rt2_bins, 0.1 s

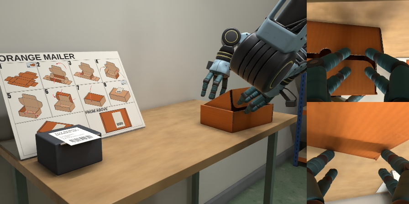R 540 -26 879, 13 30 -95, -26 93 26, 74, tips 19 -45 131, 19 45 131, -19 45 131, -19 -45 131. L 383 3 870, 71 -3 -71, 5 100 0, 22, tips 18 19 131, 19 -19 131, -19 -20 131, -19 20 131. Base. Camera -29 841 1057, 70 -69 -19, -70 -71 -1

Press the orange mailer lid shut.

0 127 127 128 127 121 128 87 128 128 128 128 128 128 128 128 128 128 128 128 128 129 127 128 128 128 202 128 128 128 128 128 128 128 128 128 128 128 128 128 128 128
